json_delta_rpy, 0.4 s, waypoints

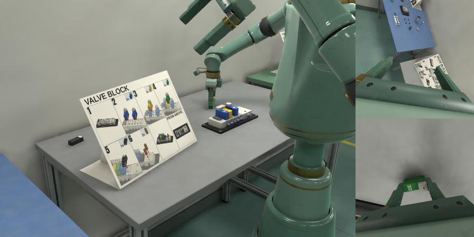R 364 -507 31, 0 0 -100, -12 -99 0, 57. L 361 423 511, 72 2 -69, 35 -87 35, 110. Base. Camera 284 1147 624, 14 -91 -38, -99 -15 0

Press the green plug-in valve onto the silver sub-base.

{"right": {"position": {"x": -0.1, "y": -0.4, "z": 10.4}, "rotation": {"roll": 0.0, "pitch": -0.1, "yaw": 0.0}, "grip": 0.43}, "left": {"position": {"x": -0.2, "y": 0.1, "z": 0.1}}}
